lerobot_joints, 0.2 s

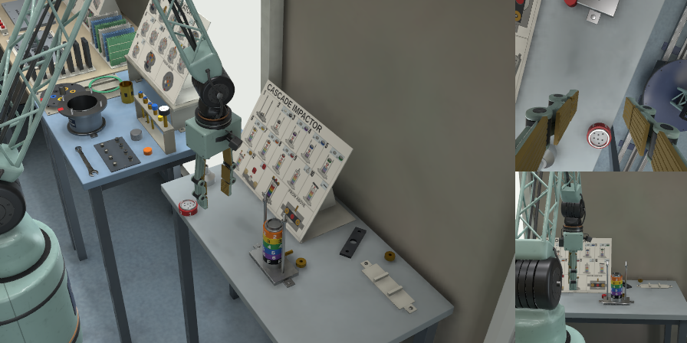R joints 4 27 133 6 22 -112, 562 -23 978, -1 4 -100, -98 -21 1, 70. Torso joints 152. Camera 6 -1200 2047, 40 68 -61, 86 -51 0
{"j1.pos": 3.9, "j2.pos": 26.6, "j3.pos": 132.9, "j4.pos": 6.3, "j5.pos": 21.6, "j6.pos": -112.1, "grip.pos": 40, "t1.pos": 151.8}

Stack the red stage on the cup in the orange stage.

{"j1.pos": -1.7, "j2.pos": 27.9, "j3.pos": 135.6, "j4.pos": 4.4, "j5.pos": 17.1, "j6.pos": -106.2, "grip.pos": 40, "t1.pos": 151.8}
